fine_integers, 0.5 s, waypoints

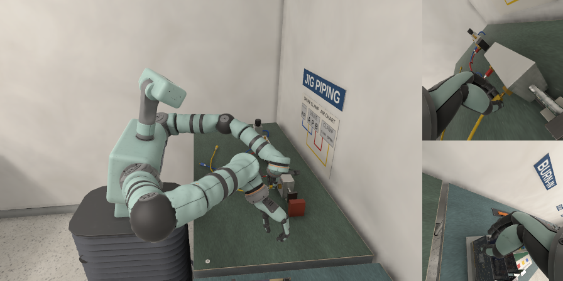R 491 -365 214, -1 0 -100, 71 -70 0, 25, tips 13 20 105, 17 58 105, 3 58 105. L 604 60 56, -1 0 -100, 4 -100 0, 9, tips 14 -27 104, 18 -49 105, 4 -49 104. Base. Camera 316 -907 781, 2 90 -44, 100 -5 -5
49093,-36482,21365,-28944,-12129,70,2479,1273,2049,10467,1747,5805,10500,346,5770,10506,60363,6049,5596,31387,658,-83,930,1429,-2713,10423,1751,-4915,10460,389,-4892,10382,0,0,0

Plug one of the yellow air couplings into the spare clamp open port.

49080,-36476,21371,-28951,-12135,75,2444,1228,2085,10429,1759,5822,10485,350,5799,10578,61056,6006,5554,31322,646,-161,0,1626,-4114,10023,1681,-4046,10130,399,-4499,10173,-7,-11,-2
